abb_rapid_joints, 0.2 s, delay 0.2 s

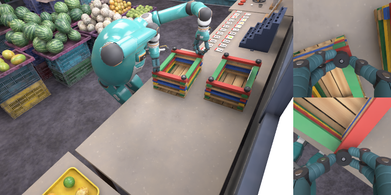R joints 146 78 -87 138 -60 83 -37, 328 -146 955, 0 0 -100, 56 -83 0, 20, tips 0 -18 145, 12 19 146, -12 19 146. L joints 123 56 -69 92 -78 101 39, 529 107 955, 0 0 -100, 89 -45 0, 20, tips 0 20 145, 12 -18 146, -12 -18 146. Torso joints 355. Base. Camera 745 -940 1585, -39 61 -69, 89 45 -10
T_ROB_R: MoveAbsJ [145.5,77.9,-86.7,137.6,-59.9,83.0,-36.5], vmax, fine, tool0;
T_ROB_R: g_MoveTo 19.7;
T_ROB_R: Set_thumb [0.0,-18.1,144.7];
T_ROB_R: Set_index [11.5,18.6,146.1];
T_ROB_R: Set_middle [-11.5,18.9,145.9];
T_ROB_L: MoveAbsJ [123.4,56.0,-69.0,92.3,-77.7,100.7,39.3], vmax, fine, tool0;
T_ROB_L: g_MoveTo 20.1;
T_ROB_L: Set_thumb [0.0,19.6,145.0];
T_ROB_L: Set_index [11.5,-17.6,146.2];
T_ROB_L: Set_middle [-11.5,-17.6,146.2];
Set_torso [355.2];
Set_base [0.0,0.0,0.0];

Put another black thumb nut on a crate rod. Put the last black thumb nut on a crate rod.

T_ROB_R: MoveAbsJ [149.9,77.8,-92.5,137.6,-59.7,80.5,14.0], vmax, fine, tool0;
T_ROB_R: g_MoveTo 4.7;
T_ROB_R: Set_thumb [0.0,-9.7,141.7];
T_ROB_R: Set_index [11.5,11.6,144.1];
T_ROB_R: Set_middle [-11.5,11.4,143.9];
T_ROB_L: MoveAbsJ [120.8,54.9,-65.2,92.8,-79.6,103.0,-12.8], vmax, fine, tool0;
T_ROB_L: g_MoveTo 5.4;
T_ROB_L: Set_thumb [0.0,10.0,142.1];
T_ROB_L: Set_index [11.5,-12.8,145.1];
T_ROB_L: Set_middle [-11.5,-11.7,144.1];
